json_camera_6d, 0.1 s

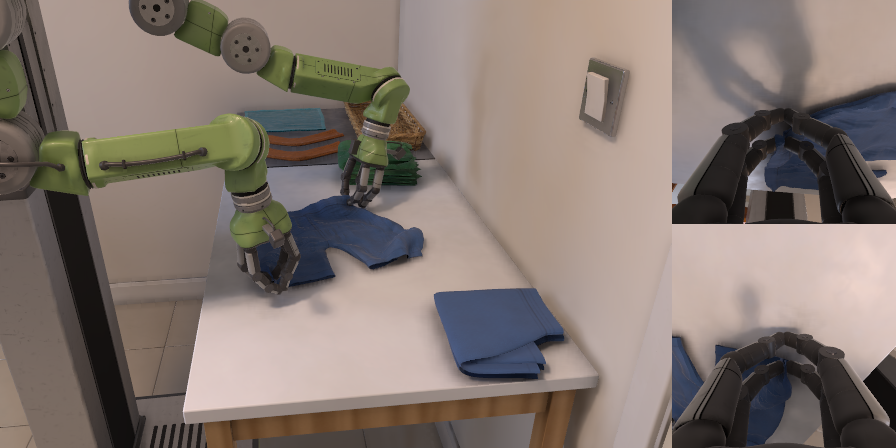R -102 94 954, 17 84 51, -86 38 -34, 0, tips 19 -4 146, 18 5 148, -18 8 145, -18 -7 145. L 45 -53 1275, -25 92 29, 42 37 -83, 0, tips 19 4 147, 18 -5 147, -18 -9 145, -18 7 145. Base. Camera 1336, -1 -89 -45
{"right": {"position": [-0.102, 0.094, 0.954], "rotation": [0.483, 0.383, -0.787, -0.859, 0.381, -0.342], "gripper": 0.000, "thumb": [0.019, -0.004, 0.146], "index": [0.018, 0.005, 0.148], "middle": [-0.018, 0.008, 0.145], "ring": [-0.018, -0.007, 0.145]}, "left": {"position": [0.045, -0.053, 1.275], "rotation": [0.869, 0.089, 0.486, 0.424, 0.373, -0.825], "gripper": 0.000, "thumb": [0.019, 0.004, 0.147], "index": [0.018, -0.005, 0.147], "middle": [-0.018, -0.009, 0.145], "ring": [-0.018, 0.007, 0.145]}, "base": [0.000, 0.000, 0.000]}

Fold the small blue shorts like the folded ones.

{"right": {"position": [-0.111, 0.095, 0.953], "rotation": [0.428, 0.392, -0.815, -0.876, 0.401, -0.267], "gripper": 0.000, "thumb": [0.019, 0.025, 0.126], "index": [0.018, -0.038, 0.114], "middle": [-0.018, -0.029, 0.119], "ring": [-0.018, 0.029, 0.119]}, "left": {"position": [0.045, -0.053, 1.276], "rotation": [0.869, 0.089, 0.486, 0.423, 0.373, -0.826], "gripper": 0.000, "thumb": [0.019, -0.025, 0.127], "index": [0.018, 0.037, 0.115], "middle": [-0.018, 0.028, 0.119], "ring": [-0.018, -0.030, 0.119]}, "base": [0.000, 0.000, 0.000]}
